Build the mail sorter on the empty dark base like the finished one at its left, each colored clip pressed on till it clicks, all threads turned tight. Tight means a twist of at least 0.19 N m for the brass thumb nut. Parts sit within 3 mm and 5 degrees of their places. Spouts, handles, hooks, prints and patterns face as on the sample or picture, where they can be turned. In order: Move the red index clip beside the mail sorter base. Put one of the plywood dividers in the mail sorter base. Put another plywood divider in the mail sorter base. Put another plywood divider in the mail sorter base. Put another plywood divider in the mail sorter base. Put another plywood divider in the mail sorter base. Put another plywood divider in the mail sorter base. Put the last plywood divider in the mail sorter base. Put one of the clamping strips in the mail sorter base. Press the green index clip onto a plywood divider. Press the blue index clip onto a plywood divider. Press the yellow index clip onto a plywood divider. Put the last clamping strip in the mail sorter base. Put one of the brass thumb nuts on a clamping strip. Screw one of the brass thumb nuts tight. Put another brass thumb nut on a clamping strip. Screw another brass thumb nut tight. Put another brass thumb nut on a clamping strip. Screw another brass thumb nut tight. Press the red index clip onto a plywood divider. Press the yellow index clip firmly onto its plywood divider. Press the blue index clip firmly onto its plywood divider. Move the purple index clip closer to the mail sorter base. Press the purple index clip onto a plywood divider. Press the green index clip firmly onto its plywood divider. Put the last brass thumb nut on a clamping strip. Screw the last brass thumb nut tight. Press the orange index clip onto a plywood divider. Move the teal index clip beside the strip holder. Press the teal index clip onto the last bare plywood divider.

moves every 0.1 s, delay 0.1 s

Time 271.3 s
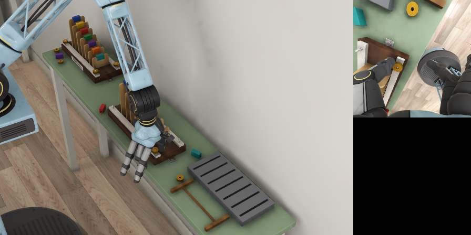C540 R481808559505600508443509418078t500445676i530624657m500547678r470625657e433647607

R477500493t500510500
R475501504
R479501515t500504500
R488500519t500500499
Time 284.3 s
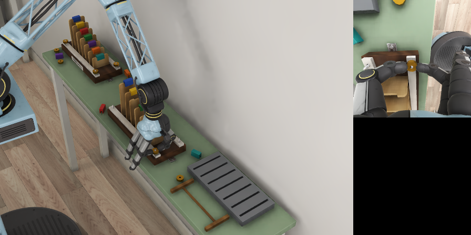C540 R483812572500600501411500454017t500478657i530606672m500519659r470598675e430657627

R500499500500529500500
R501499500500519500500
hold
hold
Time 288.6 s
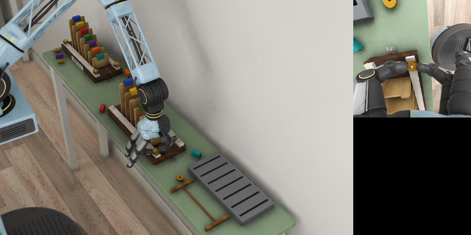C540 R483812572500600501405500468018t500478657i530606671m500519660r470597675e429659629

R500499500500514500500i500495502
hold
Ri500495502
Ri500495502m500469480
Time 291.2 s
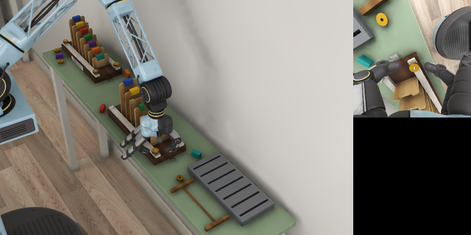C540 R487808566498600501400498491060t500458667i530622660m500541670r470625657e430660629

R511498484
R511498484500500502500r500505496
R511497483r500505496e511509494
R511497484500500501500e511510494
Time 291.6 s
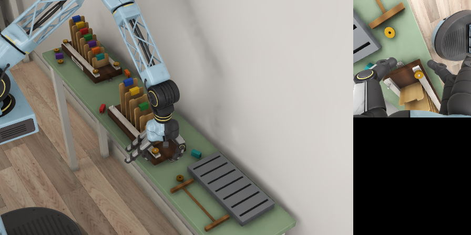C540 R491807560496600501401496491075t500450677i530623658m500548679r470623659e435663626

R511498483499500501500t500501499e511509492
R511498483499500502500t500500499
R511498483
R511498484500500502500
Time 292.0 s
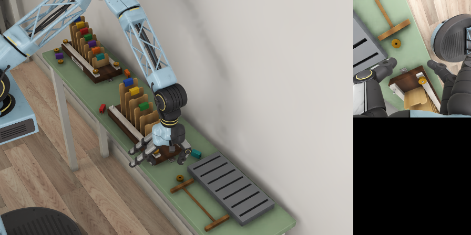C540 R496806553493600500401493491075t500450676i530623658m500548679r470625657e440667623

R511498484
R510501486500500501500
R506506491
R502508496
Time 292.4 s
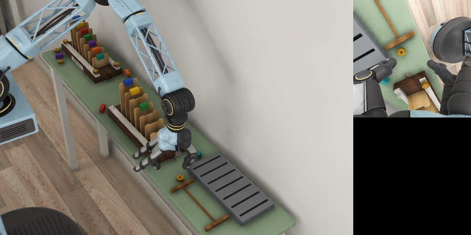C540 R499806547491600500401491491075t500450676i530623658m500548679r470625657e444670619

R501505499
hold
hold
R500507500
R500514500
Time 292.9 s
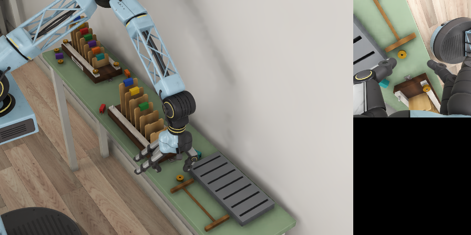C540 R500808547492600500401492491075t500450676i530623658m500548679r470625657e445671618

R499518500499501501500
R499516501
R499510501
R500504500
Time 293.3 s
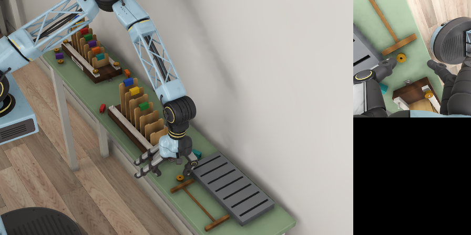C540 R499814547491600500401491492075t500450676i530623658m500548679r470625657e447675618

hold
hold
R491500498e498498502
R482500495e497495502
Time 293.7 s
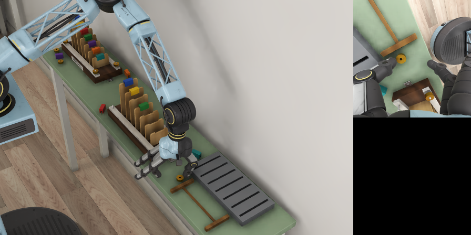C540 R499815547491600499401491492075t500450676i530623658m500548679r470625657e447675618

R477500494
R479500495
R487500497
hold
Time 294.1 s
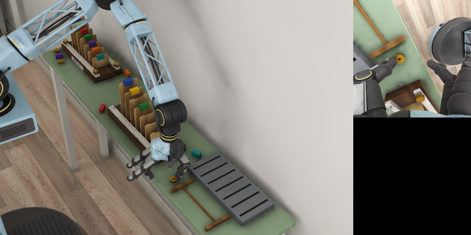C540 R492815545491600500401491492075t500449676i530623658m500548679r470625657e446672618

R499500500
hold
hold
Re500490488
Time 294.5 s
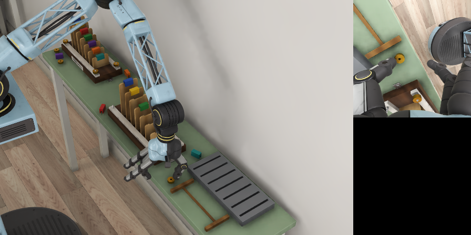C540 R490815545491600500401491492075t500449676i530623658m500548679r470625657e445672618

Re500479476
R500500499t500501501e500475468
Re499477469
R500500500e499479469
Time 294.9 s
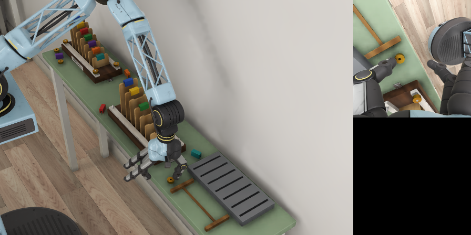C540 R490815545491600500401491491075t500449676i530623658m500548679r470625657e445665610

Re499481470
Rt500501500e499483470
R499501500e499485471
Re499486471
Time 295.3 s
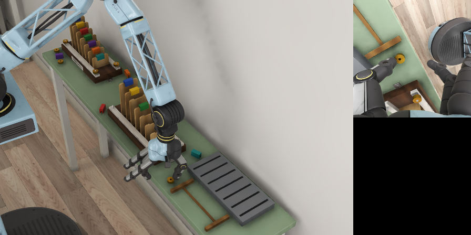C540 R491815545492600499401492491075t500450676i530623658m500548679r470625657e444655595

Re499488471
Re499490472
Re499491473
Re499492474
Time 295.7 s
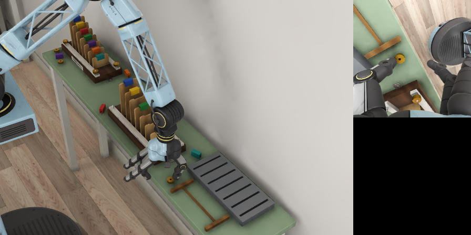C540 R490815545492600499401492491075t500450676i530623658m500548679r470625657e444650584

Re499494474
R499501501t500501499e498494474
Re498495475
Re499496476
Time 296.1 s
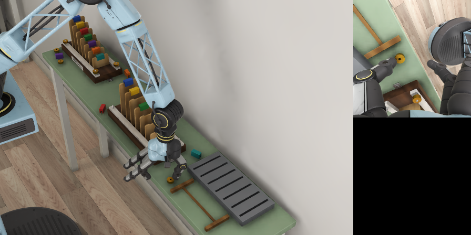C540 R490815545492600499401492491075t500450676i530623658m500548679r470625657e443647574

Re499497476
Re498497476
Re498498476
R500500500501500501500e498498477
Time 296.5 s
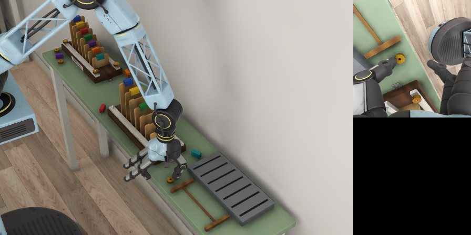C540 R490815545492600499401492491075t500450675i530623658m500548679r470625657e442646564

Rt500500501e499500483
hold
hold
hold
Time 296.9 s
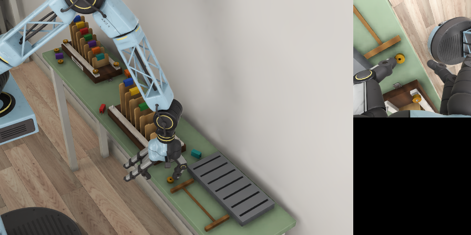C540 R491815545491600500401491491075t500449676i530623658m500548679r470625657e441646560

Rt500501500
hold
hold
R500495500t500501500m500498499
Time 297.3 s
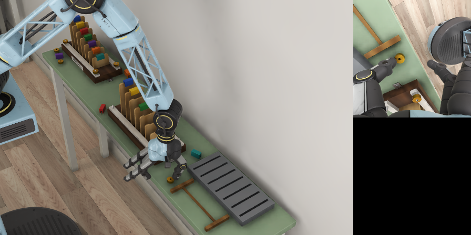C540 R491815545491600500401491491075t500449676i530623658m500548679r470625657e441646560

R500490500500499500500t500499500m500494494
R502489500500497499500m500491489e495493508
R504493500500495498500m500490485e497496508
R507496500500494498500m500490487
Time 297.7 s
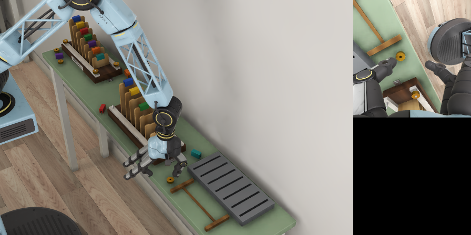C540 R491811545492600500401492489067t500449676i530623658m500540671r470625657e440644561

R506498499500494498500m500490492
R506498499500494498500t500504500i500501499m500499501r500499501
R506499499500494498500t500518496i500499501m500489495r500497503
R506499499500495498500t500502499i500502498m500497499r500499500
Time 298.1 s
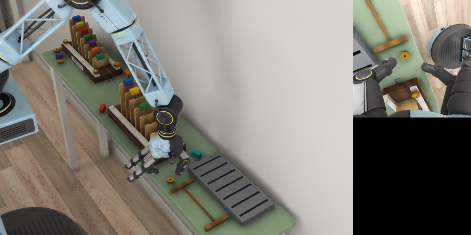C540 R494811545495600499402495480057t500451676i530623659m500532662r470625657e439643561

R506499499500495498500t500502494i500502498m500500498r500500499
R506499500500494498500t500500490m500502501r500502498
R506499500501494498500t500506485
R505500499501494498500t500509487m500499500
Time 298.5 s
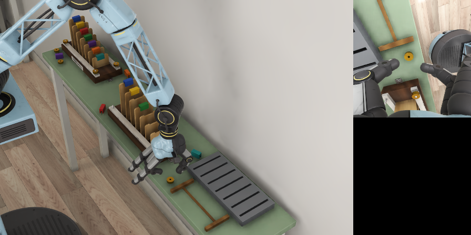C540 R496810544498600499404498471045t500460665i530622659m500529660r470625656e439643560

R505500498500494498500t500509492
R504504500500496498500t500503501i500502498m500491497r500498502
R503508501t500509500i500498501m500479491r500493506
R501507500t500497500i500503497m500501500r500499500
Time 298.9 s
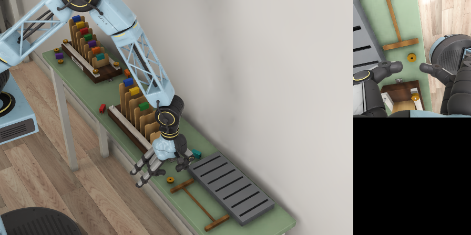C540 R498812544500600499406500466029t500467659i530620661m500520657r470623658e440644558

Rt500500499m500507503r500502499
R499500500500499500500t500501498m500510504
Rt500503499i500505496m500506502
R500500500500500500500i500505496
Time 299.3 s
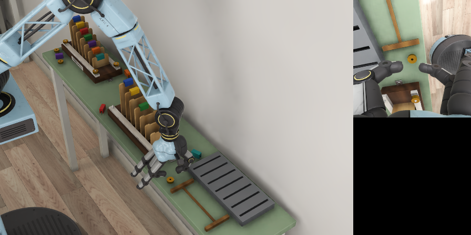C540 R498813544500600499406500465033t500469658i530621660m500526659r470625657e440644558

R500500500500500500500t500501500
R500504500500496500500
R499510500500492500500
R499516500500489500500
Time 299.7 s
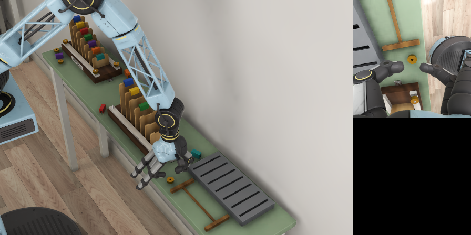C540 R498814544500600499408500460034t500470658i530623658m500528660r470625657e441645557

R499519499500488499500t500502500m500498500
R500518499501492499500t500505500m500495500
R499516500
R500509500500499500500t500504500m500495500
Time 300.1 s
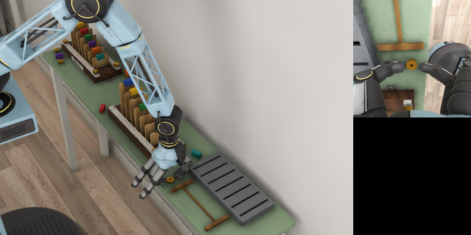C540 R498821544501600500413501450029t500472658i530623658m500525660r470625657e444649554

Rt500503500m500495500
Rt500498500m500495500
Rt500499499i500501499m500499499
Rt500501499i500499501m500497498r500496504
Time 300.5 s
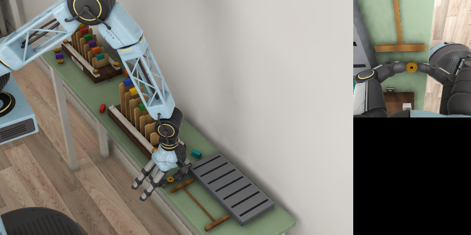C540 R498822544501600500414501450023t500473658i530623658m500520660r470625657e445651554

Rt500504498i500495504m500494497r500493506
Rt500505498i500491507m500494497r500493506
Rt500506498i500491507m500492497r500492506
Ri500492506r500492506
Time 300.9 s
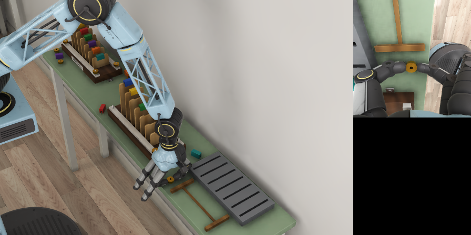C540 R498822544501600500414501450021t500475657i530616665m500519659r470618663e445651554

R500494500i500492505r500492506
R500488502t500505498i500492505m500492497r500492505e493491499
R501483509500496500500i500492505r500492505
R503482517500491500500i500492505r500492505
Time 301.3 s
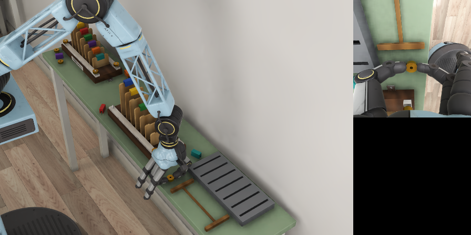C540 R498818545501600500414501448020t500476657i530606671m500519660r470608670e443648554

R505482527500486500500i500493504r500492505
R506483534500483500500r500492504
R507483538500481500500
R507484538500481500500i500498501
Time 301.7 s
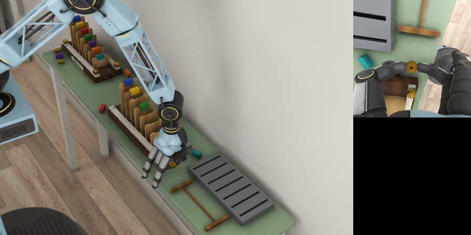C540 R500811558501600500428501430020t500476657i530600674m500519660r470598675e440644560

R507484538500481500500i500498501r500496501
R508484537500481500500
R507486538500482500500e496495510
R507489538500483500500
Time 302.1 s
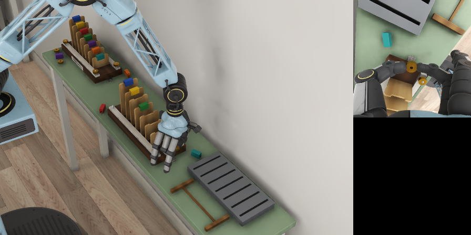C540 R503806571501600500447500415020t500476657i530598675m500519660r470594676e438641565

R506493536500485500500
R506498532501488500500
R504505520501493500500
R502508509500497500500
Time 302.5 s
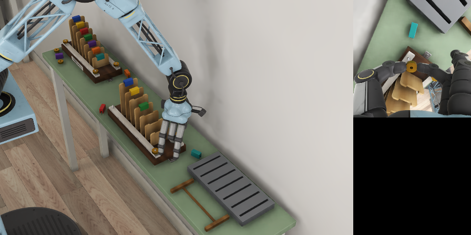C540 R506804586501600500465500406020t500476657i530598675m500519660r470594676e438642571

R500507502500499500500
hold
hold
hold
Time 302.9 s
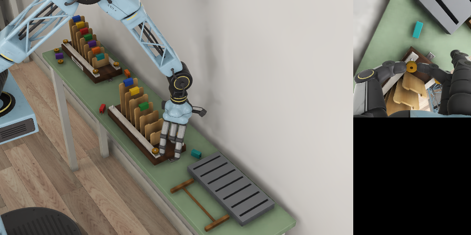C540 R506806586501600500466500406020t500476657i530598675m500519660r470594676e439643571

R501501500
R501504500
R501507500
R500510500
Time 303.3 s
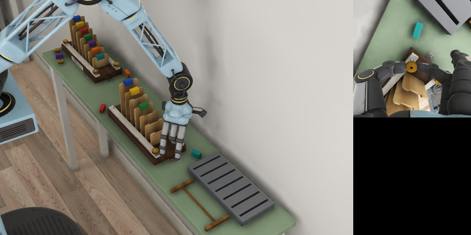C540 R506807586501600500466500406020t500476657i530598675m500519660r470594676e440644571

R500511500
R499510500
R500506500
hold
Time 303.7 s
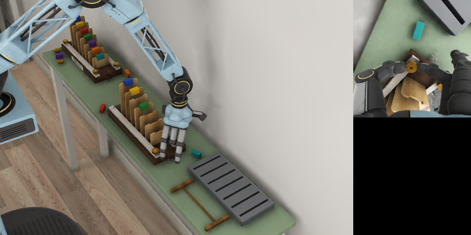C540 R506811586501600500466500406020t500476657i530598675m500519660r470594676e442646572

hold
Rt500504499i500499500m500493497
Rt500501500m500498499
Rt500499500i500501500m500501500
Ri500501500
Rt500499500
Rt500499500m500501500
Rt500497500i500501499m500503500r500502499
Rt500495500m500505500
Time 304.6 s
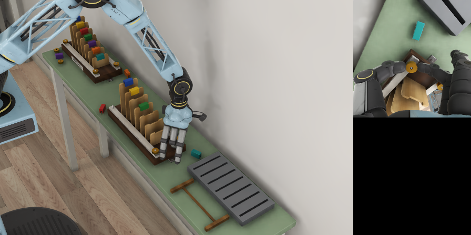C540 R506811586501600500466500406024t500474657i530598675m500521660r470594676e442646572

hold
Rt500498500i500513492m500503500r500513493
Rt500500501i500516490r500516491
Ri500518488r500521487
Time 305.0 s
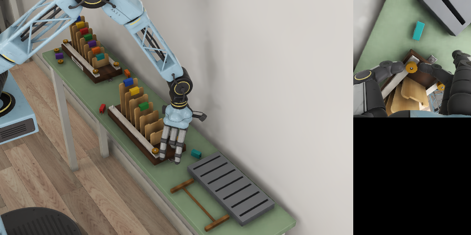C540 R506811586501600500466500406032t500470657i530608669m500526660r470605671e442646572

R499499500i500514490m500502500r500514491
R500492500t500496500i500510492m500505500r500510494
R500484500t500493500i500507495m500508500r500507495
R499477499t500490505m500510505r500506495e488486494
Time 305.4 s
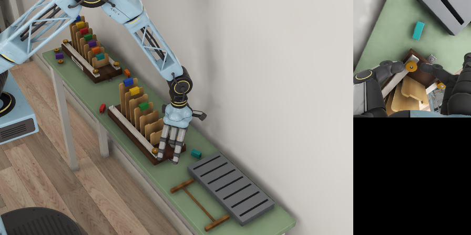C540 R506808586501600500466500406039t500468658i530622659m500530660r470621660e441644572

R494476497t500488511i500502498m500511511
R485483489t500489514i500501499m500512515r500505496
R473491482t500490514m500507512
R462497474t500494509m500506508r500504497
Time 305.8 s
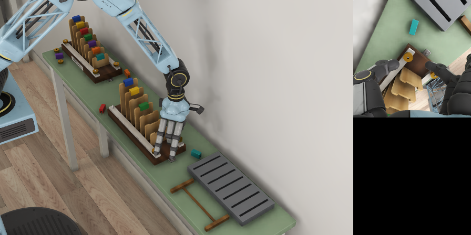C540 R500801582501600500466500406067t500455671i530624657m500545675r470624658e434638568

R455498469r500501499
R452499466e479482479
R452498466t500501499e479483478
R454498467500498500500
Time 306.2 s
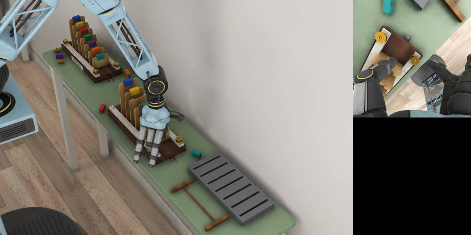C540 R484801571502600500466501406073t500451677i530624657m500548678r470623658e428632563

R458498469501496500500t500500499r500502498
R472499474503491500500
R488500481504486500500
R506501492505484500500e500504472
